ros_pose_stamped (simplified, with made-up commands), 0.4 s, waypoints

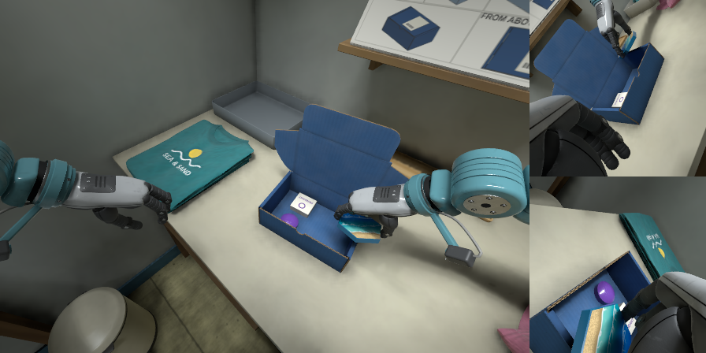R 410 -200 915, 14 -10 -99, 44 90 -3, 54, tips 17 0 124, 14 92 125, 6 45 62. L 386 214 969, 13 -6 -99, -36 93 -10, 27, tips 15 -26 124, 21 -68 126, 4 -68 125. Base. Head 0 47. Camera 161 0 1328, 68 0 -73, 0 -100 0
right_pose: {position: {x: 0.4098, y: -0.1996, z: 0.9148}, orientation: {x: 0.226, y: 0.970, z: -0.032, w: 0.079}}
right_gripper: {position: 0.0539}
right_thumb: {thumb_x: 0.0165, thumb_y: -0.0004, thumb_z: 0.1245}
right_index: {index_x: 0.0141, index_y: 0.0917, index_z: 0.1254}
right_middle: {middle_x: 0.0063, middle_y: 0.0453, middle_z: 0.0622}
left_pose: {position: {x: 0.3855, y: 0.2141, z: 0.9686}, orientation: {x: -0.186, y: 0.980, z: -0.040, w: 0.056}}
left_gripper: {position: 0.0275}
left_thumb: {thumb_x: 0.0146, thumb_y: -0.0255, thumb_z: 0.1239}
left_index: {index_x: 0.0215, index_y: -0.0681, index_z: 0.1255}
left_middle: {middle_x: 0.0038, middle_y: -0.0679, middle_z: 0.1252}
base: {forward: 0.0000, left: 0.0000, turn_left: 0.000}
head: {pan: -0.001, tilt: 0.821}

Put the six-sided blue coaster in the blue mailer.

right_pose: {position: {x: 0.4499, y: -0.1597, z: 0.9048}, orientation: {x: 0.283, y: 0.935, z: -0.065, w: 0.201}}
right_gripper: {position: 0.0384}
right_thumb: {thumb_x: 0.0155, thumb_y: 0.0206, thumb_z: 0.1245}
right_index: {index_x: 0.0159, index_y: 0.0727, index_z: 0.1257}
right_middle: {middle_x: 0.0063, middle_y: 0.0444, middle_z: 0.0631}
left_pose: {position: {x: 0.3855, y: 0.2141, z: 0.9678}, orientation: {x: -0.186, y: 0.980, z: -0.041, w: 0.056}}
left_gripper: {position: 0.0279}
left_thumb: {thumb_x: 0.0147, thumb_y: -0.0247, thumb_z: 0.1242}
left_index: {index_x: 0.0214, index_y: -0.0680, index_z: 0.1255}
left_middle: {middle_x: 0.0038, middle_y: -0.0681, middle_z: 0.1252}
base: {forward: 0.0001, left: 0.0002, turn_left: 0.000}
head: {pan: -0.001, tilt: 0.815}
